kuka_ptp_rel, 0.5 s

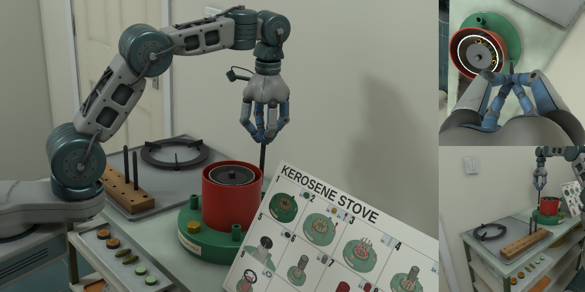R joints 45 -18 29 62 -2 89 10, 574 -319 246, -1 0 -100, 82 -58 -1, 6, tips 0 -12 157, 12 0 157, 0 13 157, -13 0 157. Torso joints 576. Camera -438 -1031 752, 70 59 -40, 65 -76 2

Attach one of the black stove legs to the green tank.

PTP_REL {A1 -0.10, A2 0.79, A3 0.63, A4 -0.96, A5 -0.16, A6 0.32, A7 0.25}
GRIP(0.0)
